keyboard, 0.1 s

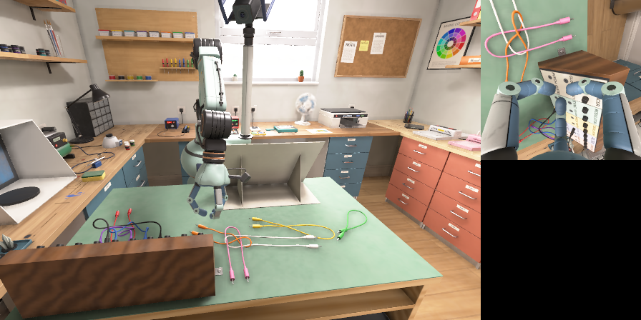R -80 369 494, -6 95 -30, -54 -28 -79, 19, tips 0 -18 132, 15 9 132, -15 9 132. Base. Camera 1339, 0 38 93, 100 -1 0

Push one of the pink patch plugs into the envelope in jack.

> d12 q1
